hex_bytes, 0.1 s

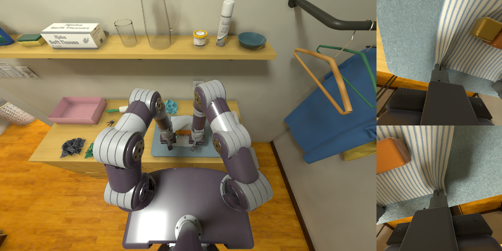R 53 797 337, 0 100 -9, 99 -1 -14, 2. L -123 797 345, 0 100 -9, 100 1 8, 2. Base. Head 0 57. Camera 1725, 0 84 54, 100 0 0

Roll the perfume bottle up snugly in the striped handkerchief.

7A581180580B7D27F0F4C7B27F38077E87D37EDFFF800800800800800
